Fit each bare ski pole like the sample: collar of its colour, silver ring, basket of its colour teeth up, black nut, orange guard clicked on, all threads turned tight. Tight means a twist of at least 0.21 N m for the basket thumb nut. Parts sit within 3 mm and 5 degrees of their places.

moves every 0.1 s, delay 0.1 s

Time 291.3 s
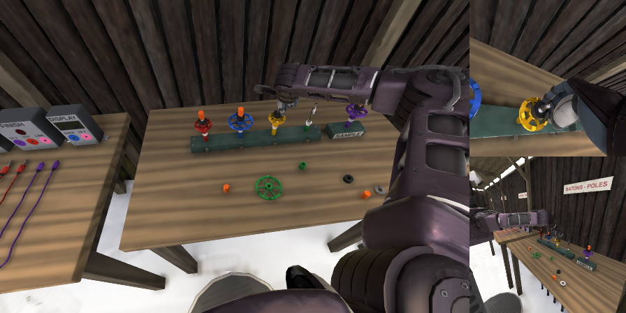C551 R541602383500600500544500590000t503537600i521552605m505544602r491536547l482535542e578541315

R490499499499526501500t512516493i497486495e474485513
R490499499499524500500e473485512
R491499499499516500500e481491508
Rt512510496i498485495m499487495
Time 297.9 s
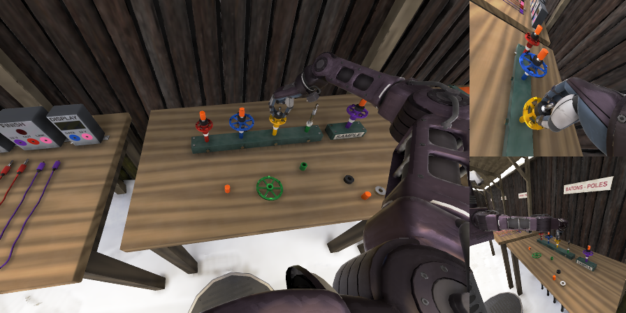C551 R540602384500600499412501547021t513523604i520557606m505554605r492534551l483533546e583549313

R499499498500510500500
R500499498500520500500
R500499498500526500500r500501499l500501499
R500499499500527500500
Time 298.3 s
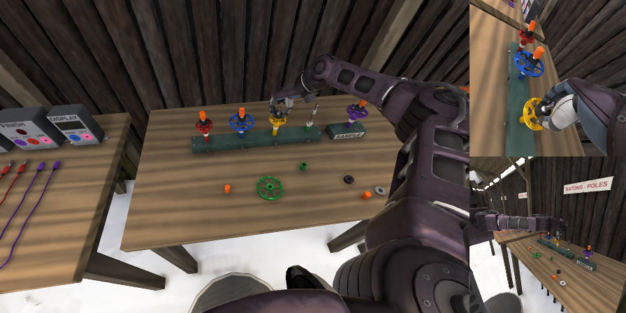C551 R540602384500600499419501559020t510523604i520556606m505555605r492534549l482533544e585548311

R500499500500527500500t508528489m499486494
R500498500500527500500e503490497
R500498499500527500500t512527489i497485495r499501499l500501499
R500499499500527500500
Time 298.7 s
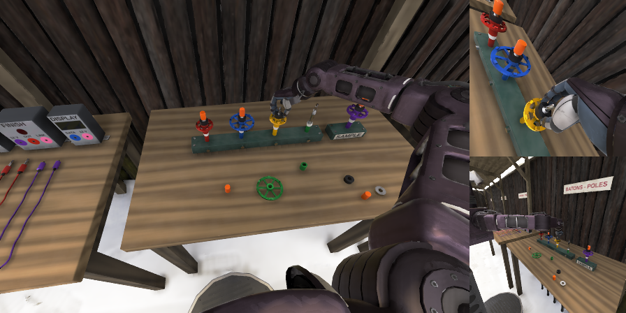C551 R540602384500600499447501585018t505524603i521554605m505555605r492535548l482534543e588545309

R501498499500528500500t516527489
R501498499501527500500t519527489m499486493r500501499
R501498499501521500500
R497497498500514500500t518525489i497483493m500492496
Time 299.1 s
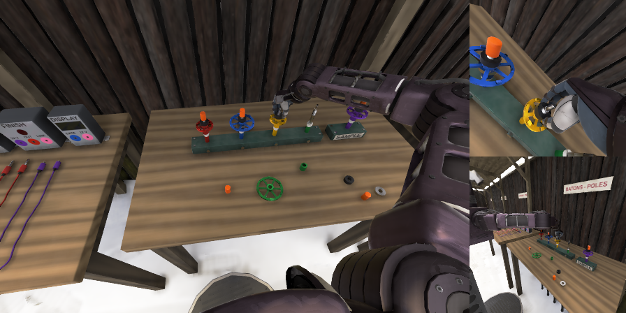C551 R541603384499600500482500598013t504527603i520554605m505550604r491535547l482535543e587544309

R494497498499511499500t516524490i497482493m500495498
R494497498500509500500i497481492m500500501
R494497498500509500500
R494498498500510500500t518523489i497481492
